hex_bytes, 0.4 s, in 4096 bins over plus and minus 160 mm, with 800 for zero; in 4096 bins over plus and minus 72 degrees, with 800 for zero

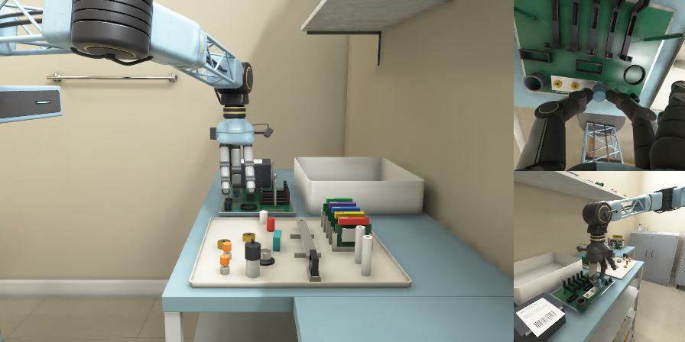R -57 260 1112, 0 100 -4, 11 -4 -99, 19, tips 0 -22 176, 30 121 160, 0 20 178, -30 121 161. Camera 321, 0 20 98, 100 0 0

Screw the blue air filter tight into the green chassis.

7FD7FC8038017DABAFF9D8008147FE8007888548007EE7FA800788852
